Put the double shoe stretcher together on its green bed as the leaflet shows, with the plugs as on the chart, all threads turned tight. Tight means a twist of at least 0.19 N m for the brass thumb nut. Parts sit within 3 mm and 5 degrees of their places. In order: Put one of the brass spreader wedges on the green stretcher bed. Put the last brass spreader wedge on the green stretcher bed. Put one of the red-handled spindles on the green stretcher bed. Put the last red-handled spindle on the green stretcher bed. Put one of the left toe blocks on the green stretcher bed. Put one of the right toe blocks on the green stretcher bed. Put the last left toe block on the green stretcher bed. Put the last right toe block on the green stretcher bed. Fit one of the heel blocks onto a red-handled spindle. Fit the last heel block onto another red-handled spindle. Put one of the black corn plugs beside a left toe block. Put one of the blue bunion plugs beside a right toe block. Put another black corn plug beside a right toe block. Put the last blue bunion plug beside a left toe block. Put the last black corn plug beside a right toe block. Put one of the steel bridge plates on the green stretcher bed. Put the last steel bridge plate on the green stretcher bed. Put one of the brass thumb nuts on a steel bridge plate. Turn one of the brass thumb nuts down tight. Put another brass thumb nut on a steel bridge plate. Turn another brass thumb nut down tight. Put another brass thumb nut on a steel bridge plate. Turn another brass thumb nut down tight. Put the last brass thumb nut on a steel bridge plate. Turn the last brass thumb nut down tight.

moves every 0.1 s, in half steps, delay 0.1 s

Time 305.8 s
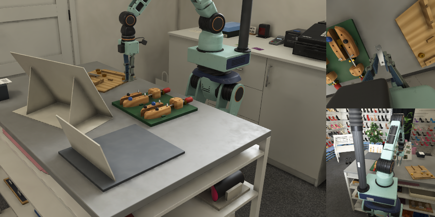C524 R460634659499600500434499575019e517504690

R561492411500434500500
R562494409498434499500
R559494412498434499500
R561494411498432499500
R562494409498430499500
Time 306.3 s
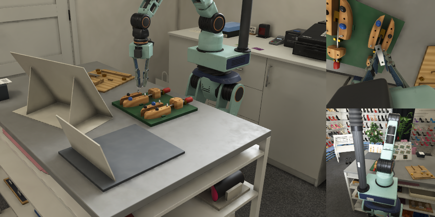C524 R476632634499600501402499521019e522505684

R559494409500432500500
R558494414500434500500
R554494421498438499500
R543498437498444499500
R532504451498454499500
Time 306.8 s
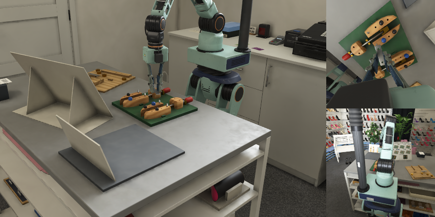C524 R493630610499600501409500458019e523509675

R525510461498470499500
R521514468500486500500
R514518483
R504516493
hold
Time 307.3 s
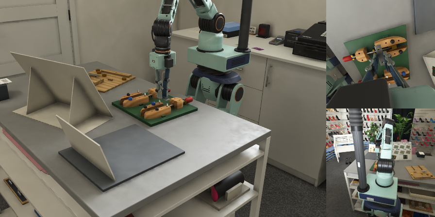C524 R499633600499600501422500437019e522513669

R500502500
R500500500
hold
hold
R500500500
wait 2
R503502499
R506506499500498500500
